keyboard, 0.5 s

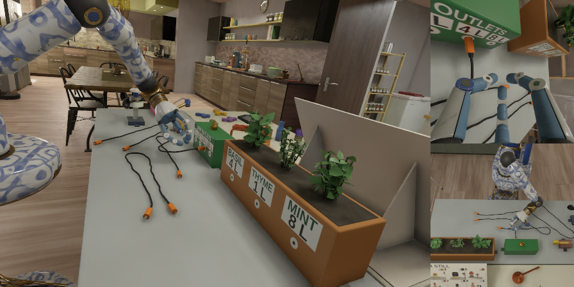R -74 282 811, 64 65 -41, -19 -39 -90, 19, tips 0 -18 147, 15 9 146, -15 9 147. Base. Camera 376, 4 33 94, 99 -11 0

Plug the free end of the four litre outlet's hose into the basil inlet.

> a9 f11 s22 k1 e30 l1
